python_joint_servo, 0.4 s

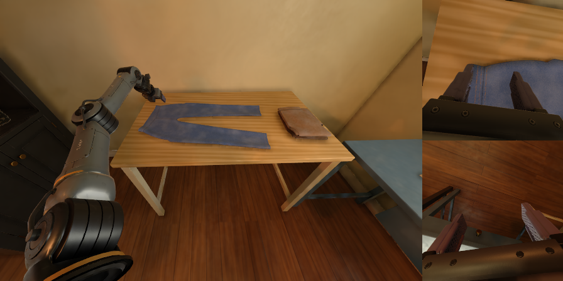R joints 145 29 -135 91 -78 45 138, 510 -265 994, 0 0 -100, 0 100 0, 94. L joints 121 88 -109 38 -58 -11 -91, 357 960 873, 37 53 -77, 82 -57 0, 63. Torso joints 278. Base. Head 58 45. Camera 203 69 1334, 37 60 -71, 85 -53 0
right.servo_j([2.526, 0.506, -2.361, 1.595, -1.357, 0.791, 2.411])
right.gripper.move(0.094)
left.servo_j([2.110, 1.529, -1.895, 0.670, -1.015, -0.187, -1.585])
left.gripper.move(0.063)
torso.move(0.278)
base.move(0.000, 0.000, 0.000)
head.move(1.013, 0.785)

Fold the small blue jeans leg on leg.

left.servo_j([2.004, 1.468, -1.942, 0.571, -0.941, -0.055, -1.543])
left.gripper.move(0.060)
head.move(1.011, 0.785)
